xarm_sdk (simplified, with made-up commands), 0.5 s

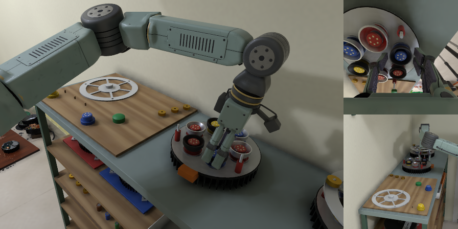R 640 -279 80, -3 20 -98, -99 -16 0, 64. Base. Camera 208 -468 433, 68 53 -50, 64 -76 7
arm.set_servo_cartesian([640.3, -279.0, 80.3, 180.0, 11.4, -80.6])
arm.set_gripper_position(455)
base.move(0.0, 0.0, 0.0)

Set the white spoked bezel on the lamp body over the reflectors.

arm.set_servo_cartesian([641.2, -270.9, 116.0, 179.9, 11.4, -80.1])
arm.set_gripper_position(299)
base.move(-0.1, 0.1, 0.0)
